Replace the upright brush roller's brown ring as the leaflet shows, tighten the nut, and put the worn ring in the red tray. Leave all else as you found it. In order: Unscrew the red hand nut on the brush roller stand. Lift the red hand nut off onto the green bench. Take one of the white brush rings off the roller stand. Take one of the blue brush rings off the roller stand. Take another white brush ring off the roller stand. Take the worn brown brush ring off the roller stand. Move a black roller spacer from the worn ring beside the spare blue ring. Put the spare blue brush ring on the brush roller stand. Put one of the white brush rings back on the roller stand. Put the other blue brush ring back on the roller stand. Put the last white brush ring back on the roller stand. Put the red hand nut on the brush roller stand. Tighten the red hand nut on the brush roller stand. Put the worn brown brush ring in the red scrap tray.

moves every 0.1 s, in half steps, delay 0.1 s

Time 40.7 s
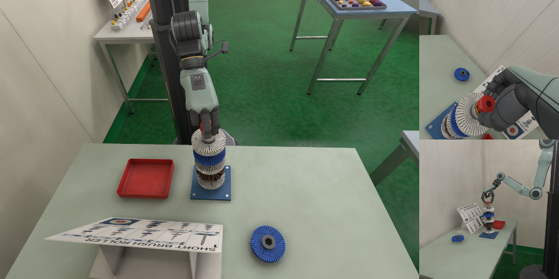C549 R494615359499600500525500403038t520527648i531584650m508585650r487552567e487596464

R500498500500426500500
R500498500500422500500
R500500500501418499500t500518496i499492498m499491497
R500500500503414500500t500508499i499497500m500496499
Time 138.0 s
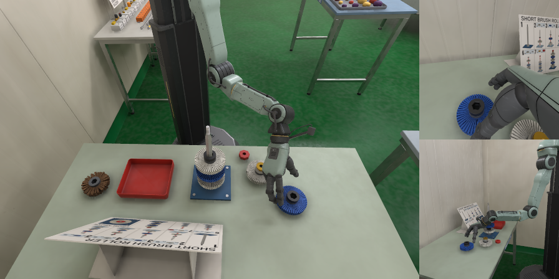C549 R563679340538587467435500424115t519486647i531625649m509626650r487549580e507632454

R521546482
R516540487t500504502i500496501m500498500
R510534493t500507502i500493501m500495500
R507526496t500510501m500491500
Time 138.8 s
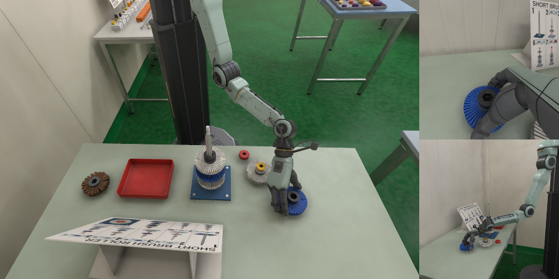C549 R568692336538586467435500424108t520491649i531620650m509618650r487549580e513628447

Rt500538503i499481502m499483500
Rt500540502i499480502m499481500r500500496
Rt501540501i499478501m500478499r500500497
Rr500500497
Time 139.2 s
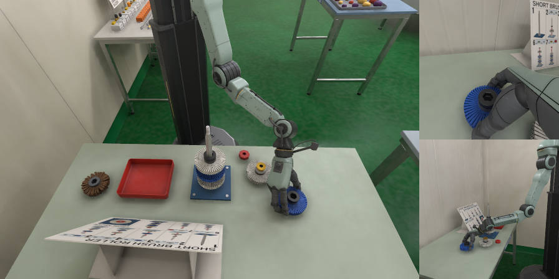C549 R568692336538587467435500424101t520497650i530617650m508617650r487549576e513628447

R500498500t500538501r500500497
R500476500i499478502m499478499r500501497
R497452500
R484426504r500501497
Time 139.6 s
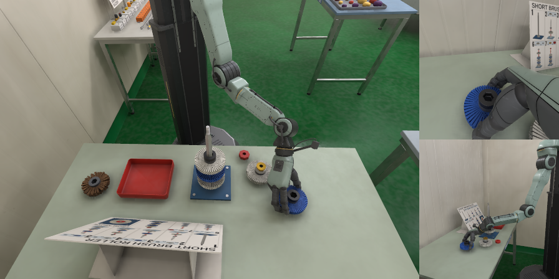C549 R568689336538587467435500424101t519497650i531617650m509617650r487550572e513629448

R470410509
R457406514500502500500r500501497
R446412516
R442414518500502500500
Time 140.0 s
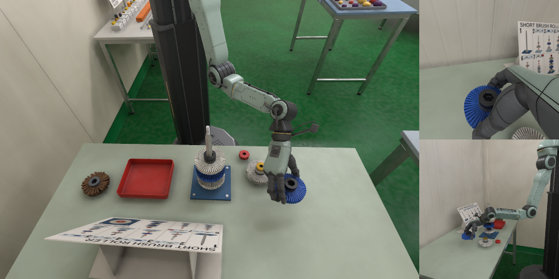C549 R560670338538586467434500425101t518497650i531617650m509617650r487551568e508631452

R440414516500504500500
R440416516
R442414518
R442414518501502501500
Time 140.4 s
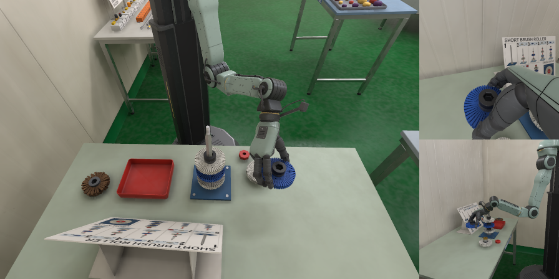C549 R547651342537586466432500426101t518497650i531617650m509617650r487551568e503633456

R440414516501504501500
R442414515
R440414516499502501500t502537502r500501499
R440414516500504500500
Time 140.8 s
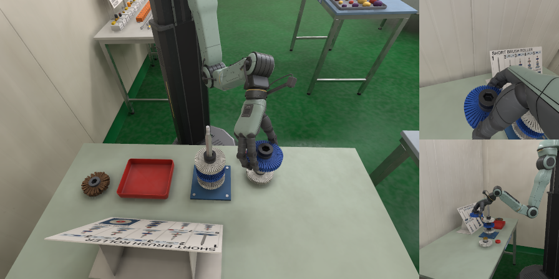C549 R534632346537586466431500427101t518497650i531617650m509617650r487551568e501633455

R442414518
R439414518501502501500
R436418518501502501500
R425430520500504500500
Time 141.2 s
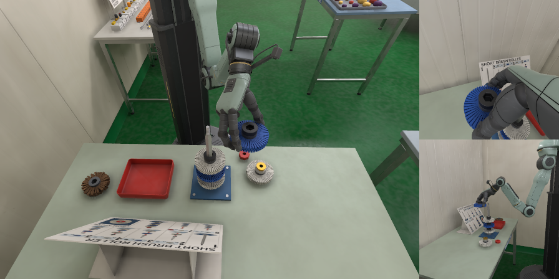C549 R521613351536586465430500429101t518496650i531616650m509617650r486552567e500631449

R415448524
R408474528501504501500
R409498527
R428510520
